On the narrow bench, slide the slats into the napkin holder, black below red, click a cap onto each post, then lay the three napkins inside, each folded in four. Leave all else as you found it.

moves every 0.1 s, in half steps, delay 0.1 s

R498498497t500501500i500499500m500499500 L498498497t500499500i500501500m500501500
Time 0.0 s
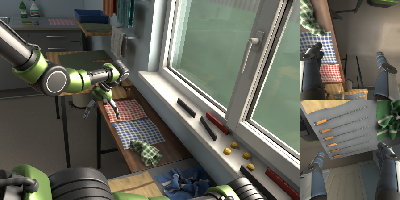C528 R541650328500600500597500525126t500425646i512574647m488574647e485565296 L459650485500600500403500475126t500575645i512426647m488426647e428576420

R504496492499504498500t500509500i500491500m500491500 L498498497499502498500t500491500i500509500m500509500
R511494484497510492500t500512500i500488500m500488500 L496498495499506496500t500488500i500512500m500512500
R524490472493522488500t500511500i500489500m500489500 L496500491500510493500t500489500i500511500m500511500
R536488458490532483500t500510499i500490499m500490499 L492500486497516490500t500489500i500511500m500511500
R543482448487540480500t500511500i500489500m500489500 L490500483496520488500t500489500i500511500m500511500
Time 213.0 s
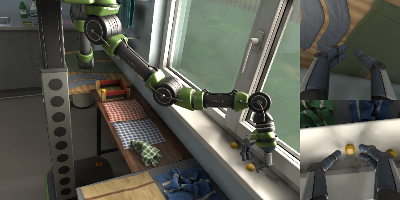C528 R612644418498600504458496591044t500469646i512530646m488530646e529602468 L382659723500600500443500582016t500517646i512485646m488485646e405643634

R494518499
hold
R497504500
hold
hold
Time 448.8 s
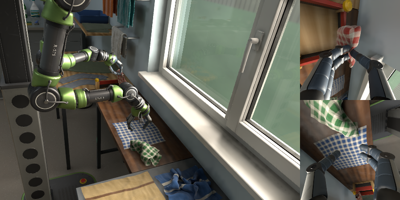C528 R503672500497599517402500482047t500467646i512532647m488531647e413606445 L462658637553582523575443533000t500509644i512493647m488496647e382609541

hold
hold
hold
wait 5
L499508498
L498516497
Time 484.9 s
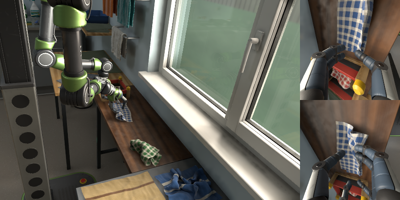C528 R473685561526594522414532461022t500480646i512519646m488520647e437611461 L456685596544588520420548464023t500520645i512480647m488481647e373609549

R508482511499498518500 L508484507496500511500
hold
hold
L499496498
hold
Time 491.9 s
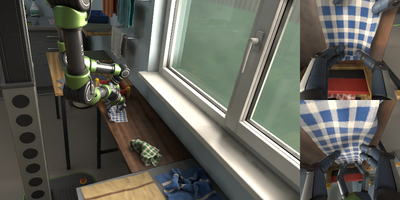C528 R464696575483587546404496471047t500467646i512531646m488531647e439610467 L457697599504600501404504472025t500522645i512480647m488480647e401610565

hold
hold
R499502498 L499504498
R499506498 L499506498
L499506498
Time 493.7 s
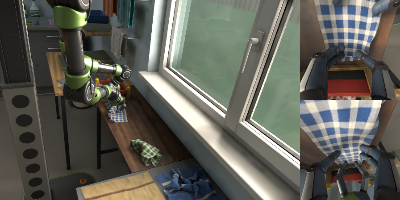C528 R464697575482587546404496471047t500467646i512531646m488531647e439610468 L457698599500600500404500472025t500521645i512480647m488480646e404610566

Lt500496500i500504500m500503500
Li500505500m500504500
L499504498t500495500m500504500
Ri500502501 Lt500496500i500505500m500504500
Lt500496500i500505500m500504500
L499506498t500496500i500505500m500504500
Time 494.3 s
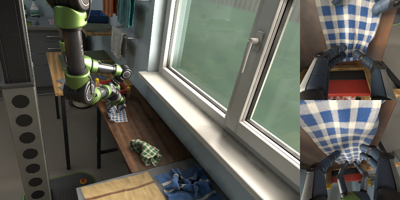C528 R464697575482587546404496471047t500467646i512531647m488531647e439610468 L457698599501600500404501472015t500517645i512485647m488484646e404610566

Lt500496500i500505500m500504500
Lt500496500i500505500m500504500
Lt500496500i500505500m500504500
L497504500t500501500i500505500m500504500
Li500505500m500504500
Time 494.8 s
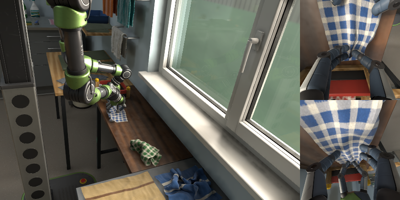C528 R464697575482587546404496471047t500467646i512531647m488531647e439610468 L457698599501600500404501472006t500513645i512491647m488490646e404610566

Ri500502500 Li500505500m500504500
L497506500i500505500m500504500
Li500505500m500504500
Li500505500m500504500
Lm500504500
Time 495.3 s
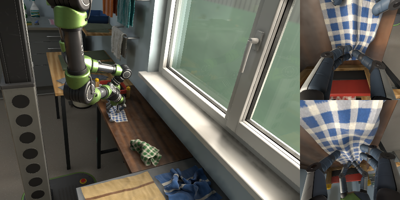C528 R464697575482587546404496471047t500467646i512532646m488531647e439610468 L458698599501600500404501472002t500515645i512496647m488495646e404610566

Lt500501500i500501499m500502500
Ri500501501 L496504498t500489495i500509495m500507496
Lt500477489i500518490m500516491
L497504500t500470483i500524486m500521487
L499504498t500474484i500522487
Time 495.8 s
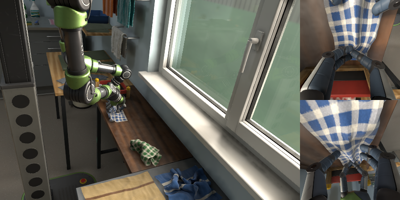C528 R464697575482587546404496471047t500467646i512532646m488531647e439610468 L457698599501600500404501472000t500511643i512500645m488501644e403610566

Lt500475485
Ri500501502 L499504498
hold
hold
hold
L497506500
hold
Ri500502501 L497504500
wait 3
Ri500502500 L498498497502500496500
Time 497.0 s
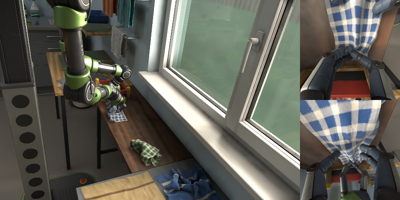C528 R464697575482587546404496471047t500467646i512532647m488531647e439610468 L457698599501600500404501472000t500510643i512500645m488501644e404610566

L498490497503500490500
L496480495507500482500
L495468494508498477500
Ri500501501 L494460489510498473500
L498456487508500471500
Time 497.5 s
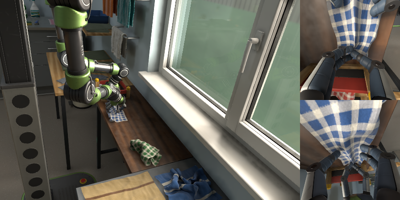C528 R464697575482587546404496471047t500467646i512532646m488531647e439610468 L457695598510599503405510471000t500510643i512500645m488501644e398610563

L500456480508500474500
L504458475506500478500
L506462471504500482500
L508466467504500485500
L508472467503500488500
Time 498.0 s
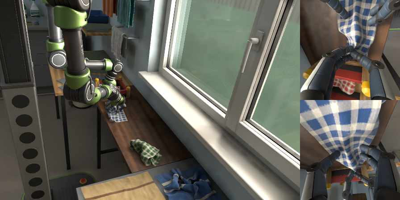C528 R464697575482587546404496471047t500467646i512532646m488531647e439610468 L458687594525596508408526472000t500510643i512500645m488501644e386611557

Ri500501502 L508476467503500490500
L507482472502500493500
L505486476
L502492486500500497500
L501496492
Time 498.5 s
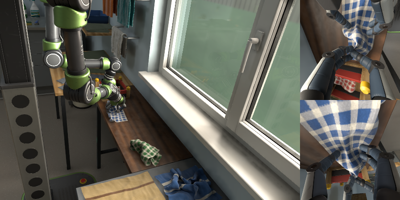C528 R464697575482587546404496471047t500467646i512531647m488531647e439610468 L460683589530595510409532473000t500510643i512500645m488501644e381610555

hold
Ri500502501
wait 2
R501508494502502499500i500502500 L498502501
R500510490503502498500 L497506502500500503500
R502510483 L496510505498500507500
R505508476 L496514505497500510500
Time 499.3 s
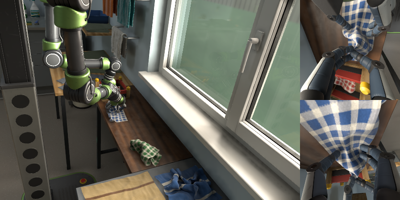C528 R464697575482586547404496471047t500467646i512532646m488531647e439610468 L460683588531595509409532473000t500510643i512500645m488501644e381610555

R507508472i500501501 L496516505497500510500
R506508471 L498516504499500508500
R505508474i500500501 L497514502498500507500
R503508478 L498510501499500506500
hold
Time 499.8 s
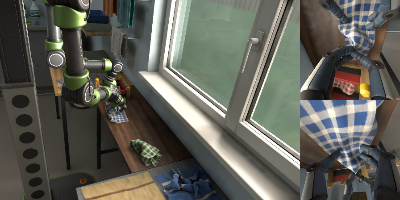C528 R465697572483586548404496472047t500467646i512532646m488531647e439611464 L459686590525597508408526472000t500510643i512500645m488501644e384611556

hold
hold
Ri500500501 L499500498
hold
hold
Ri500499501
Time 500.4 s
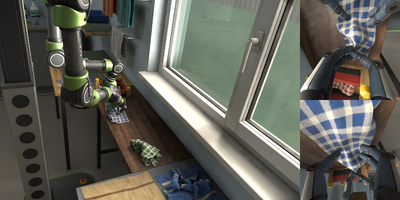C528 R465697570483586548404496472047t500467646i512532646m488531647e438611463 L459687590523597507407525472000t500510643i512500645m488501644e385611557

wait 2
L497502502498500501500
L496508505498498504500
L493514510498496507500
L490520513496494508500
L489522516497494510500
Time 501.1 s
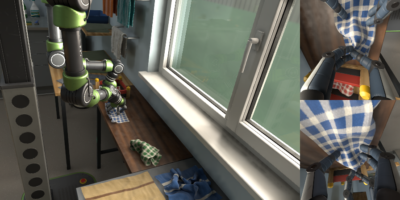C528 R465697570483586548404496472047t500467646i512532647m488531647e438611463 L459688591522597507407523471000t500510643i512500645m488501644e386611557

L489524516496492511500
L491526514497494512500
L491528514495494516500
L494528512495494516500
L494526509495494516500
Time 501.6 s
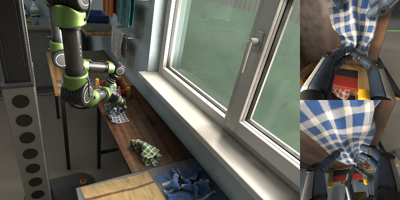C528 R465697570483586548404496472047t500467646i512532647m488531647e438611463 L457693594514599505407515467000t500510643i512500645m488501644e391611559

L498522507495496514500
L496516505497496510500
Ri500499501 L497510502
hold
hold
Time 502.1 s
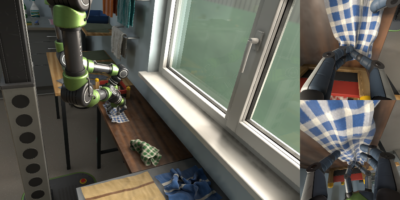C528 R465697570483586548404496472047t500467646i512532647m488531647e438611463 L456697595505600502407506463000t500509642i512501645m488502644e398610563

hold
Li500520488m500517490
L498498497t500484491i500511493m500508494
L495498496t500500499i500493499m500491500
Ri500498501 L494498495500500503500t500512502i500482501m500481502
L494498495t500515504i500479502m500478503
L494498495t500514504i500481502m500482503
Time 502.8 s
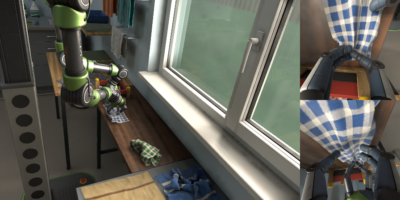C528 R465697570483586548404496472047t500467646i512532647m488531647e438611463 L455697595505600502407505463000t500511642i512494644m488494644e397611563

L492498496500500500500t500506501i500491501m500491501
L492498496t500501500m500497500
L492500496
L492498496i500501500
L492498496
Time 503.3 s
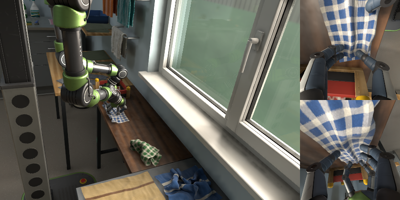C528 R465697570483586548404496472047t500467646i512532647m488531647e438611463 L454697594504600502407505463028t500523645i512478646m488478646e396611562

L492498496
L492498496
hold
L495498496
hold
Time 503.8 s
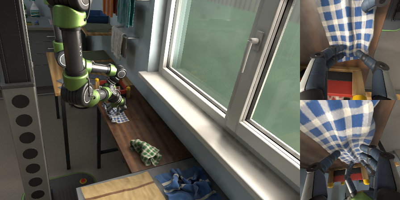C528 R465697570483586548404496472047t500467646i512532647m488531647e438611463 L452697594504600502407505463027t500523645i512479646m488478646e395611561

hold
hold
hold
L499496498500500497500t500509500i500491500m500491500
Ri500499500 L499490498502500496500t500514500i500486500m500486500
L496482498504498492500m500488500
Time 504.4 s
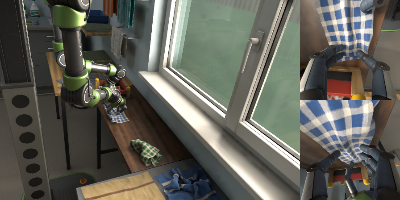C528 R465697570483586548404496472047t500467646i512532647m488531647e438611463 L452697594505600502407505463035t500527645i512475646m488474646e394611561

L495476496506496488500
L492472496505496486500
R500508493i500498501 L490472493505494486500
L483476490504496489500
L479482488504496492500
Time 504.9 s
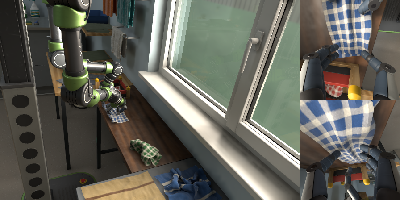C528 R465697570483586548404496472047t500467646i512532646m488531647e438611463 L451692593513599505409513461054t500536645i512465646m488465646e388611558

L476488488504496495500
L478492487
L482496489500498497500
L486496491
L491498494
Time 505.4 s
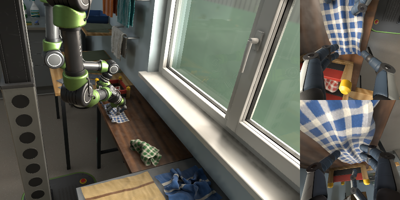C528 R465697570483586548404496472047t500467646i512532647m488531647e438611463 L447690591516599507410517459054t500536645i512465646m488465646e382610554

hold
hold
hold
L500502500501498502500t500496500i500504500m500504500
L499506498500494503500t500494500i500505500m500505500
L499512498498492504500t500497500i500503500m500503500
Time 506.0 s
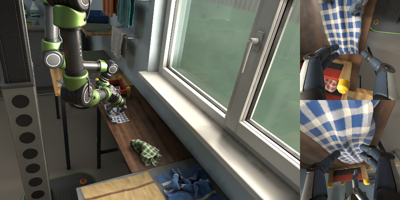C528 R465697570483586548404496472047t500467646i512532647m488531647e438611463 L446690591516599507410517459051t500535645i512466646m488466646e380610553

L499518498498488507500t500492499i500506499m500506499
L497520500498486507500t500501500i500500501m500500501
L497522500496486508500i500499500m500499500
L497520500498486507500
L497518500496488505500i500499500m500499500
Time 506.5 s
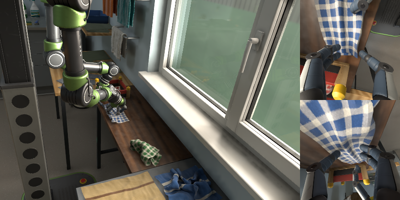C528 R465697570483586548404496472047t500467646i512532647m488531647e438611463 L446694591511599506413513451046t500532645i512469647m488469647e383610555

L496516498496490505500
L499512498498492504500
hold
hold
hold
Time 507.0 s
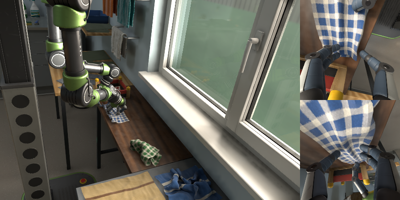C528 R465697570483586548404496472047t500467646i512532647m488531647e438611463 L445697591508600505416509446048t500533645i512468647m488468647e386611556

L499500498
hold
hold
L499504498
L499506498
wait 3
L500504500497500502500
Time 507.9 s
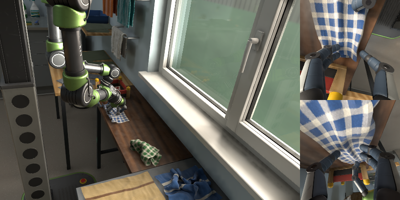C528 R465697570483586548404496472047t500467646i512531647m488531647e438611463 L445697590507600505416509446047t500533645i512468647m488468647e386611556

L500504500495500506500t500500501
hold
hold
hold
hold
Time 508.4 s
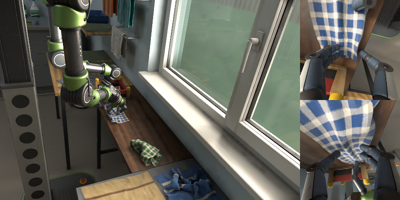C528 R465697570483586548404496472047t500467646i512532647m488531647e438611463 L445697590504600503416505446047t500532646i512468647m488468647e388611557

L502502499t500495500i500505500m500505500
L503502500
L507502502t500495500i500505500m500505500
L508502504t500495500i500505500m500505500
L508502504t500495500i500505500m500505500
L508502504t500495500i500505500m500505500
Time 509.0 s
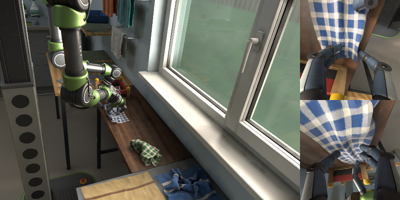C528 R465697570483586548404496472047t500467646i512531647m488531647e438611463 L446697591504600503416505446037t500528646i512474647m488474647e389611558

L508500504t500495500i500505500m500505500
L508502504t500495500i500505500m500505500
L508502504t500495500i500505500m500505500
L507502502t500495500i500505500m500505500
Ri500499500 L508502504t500495500i500505500m500505500
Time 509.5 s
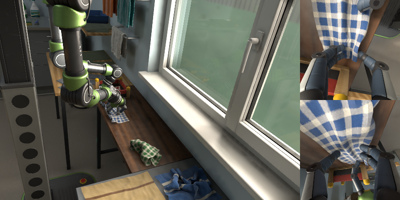C528 R465697570483586548404496472047t500467646i512531647m488531647e438611463 L447697592504600503416505446024t500522646i512481647m488481647e390611559

L508502504t500495500i500505500m500505500
L508502504t500495500i500505500m500505500
L508500504t500495500i500505500m500505500
Ri500499501 L507502502t500495500i500505500m500505500
L507502502t500495500i500505500m500505500
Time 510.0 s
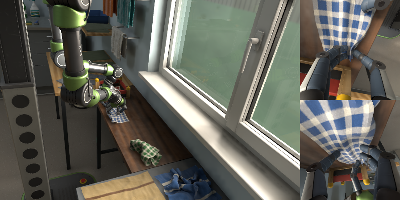C528 R465697570483586548404496472047t500467646i512532646m488531647e438611463 L448697592504600503416505446010t500515646i512488647m488488647e391611559

L505502504t500495500i500505500m500505500
L505502504t500495500i500506500m500506500
L505502504t500494500i500506500m500506500
L508502504t500494499i500506499m500506499
Lt500497499i500502499m500503499
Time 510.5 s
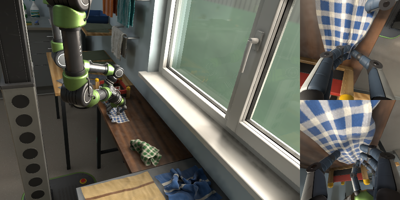C528 R465697570483586548404496472047t500467646i512532646m488531647e438611463 L449697593504600503416505446000t500511646i512495647m488494648e392611560

Lt500485493i500511495m500512495
Lt500474485i500520489m500520489
Lt500468479i500526485m500526485
L500500500t500468479i500525485
hold
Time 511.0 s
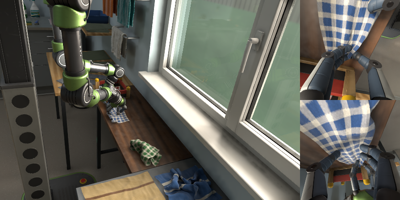C528 R465697570483586548404496472047t500467646i512532646m488531647e438611463 L450698594504600503416505446000t500508645i512497646m488497646e393611561

Lm500523486
hold
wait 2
L498492494502502496500
L496482488506504491500
L497466482508506481500
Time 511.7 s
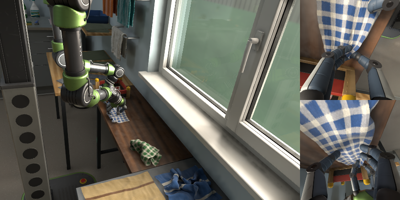C528 R465697570483586548404496472047t500467646i512532646m488531647e438611463 L450697594505600503416506446000t500508645i512498646m488498646e393611560

L500454477514506475500
L507446472514506472500
L512444469514506472500
L516450465512506476500
L516458465511504482500
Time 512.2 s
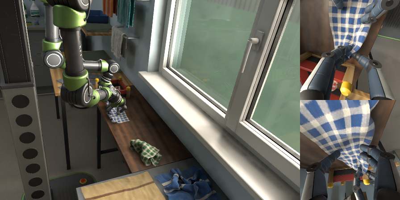C528 R465697570483586548404496472047t500467646i512532647m488531647e438611463 L452688589521597511416524451000t500508645i512498646m488498646e381610554

L516470468508504487500
L512478473
hold
L503494490
hold
